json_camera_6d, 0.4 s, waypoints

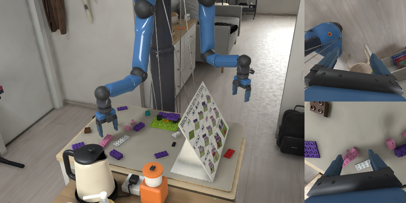R -230 154 1551, 6 87 49, 80 -34 49, 78. L 530 -32 1771, 6 87 49, 45 41 -79, 94. Base. Camera 938, -6 -87 -49
{"right": {"position": [-0.230, 0.154, 1.551], "rotation": [-0.596, -0.365, 0.715, 0.800, -0.339, 0.495], "gripper": 0.078}, "left": {"position": [0.530, -0.032, 1.771], "rotation": [0.890, -0.267, 0.371, 0.453, 0.411, -0.791], "gripper": 0.094}, "base": [0.000, 0.000, 0.000]}

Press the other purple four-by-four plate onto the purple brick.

{"right": {"position": [-0.384, 0.198, 1.503], "rotation": [-0.384, -0.437, 0.814, 0.922, -0.232, 0.310], "gripper": 0.078}, "left": {"position": [0.530, -0.033, 1.771], "rotation": [0.890, -0.268, 0.370, 0.453, 0.412, -0.791], "gripper": 0.094}, "base": [0.000, 0.000, 0.000]}
